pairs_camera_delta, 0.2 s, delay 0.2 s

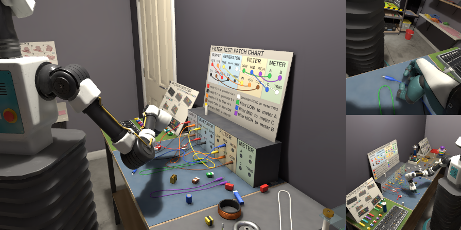R -160 209 1247, -5 100 0, -92 -5 39, 11, tips 18 29 106, 18 65 108, 7 44 74, -10 40 66, -22 39 60. Base. Camera 637, -3 -95 -32

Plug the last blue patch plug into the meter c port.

position x=-10 y=+11 z=+3 rotation rx=+1.5 ry=-6.0 rz=+0.3 thumb thumb_x=+0 thumb_y=+0 thumb_z=+0 index index_x=+0 index_y=+0 index_z=+0 middle middle_x=+0 middle_y=+0 middle_z=+0 ring ring_x=+0 ring_y=+0 ring_z=+0 little little_x=+0 little_y=+0 little_z=+0 | base forward=+0 left=+0 turn_left=+0.0
